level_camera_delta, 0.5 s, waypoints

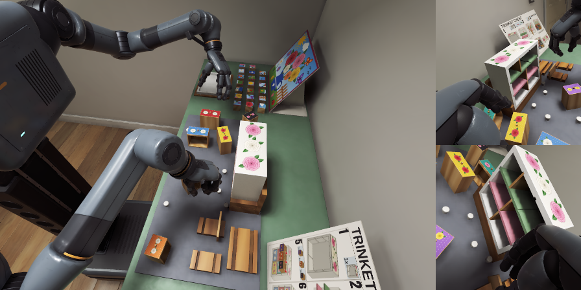R -38 534 278, -9 98 -20, 87 17 46, 19, tips 17 29 123, 25 65 124, 6 65 125, -13 40 66. L -16 479 663, -29 91 -30, -72 0 69, 96, tips 17 11 122, 28 -100 125, 6 -106 125, -13 -40 67. Base. Camera 719, 1 77 64, 100 -2 0

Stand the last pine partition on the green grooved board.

R544563470489559483500t500500500i500500500m500499500r500500500 L500500500t500500500i501496498m500500500r500500500 B500500500
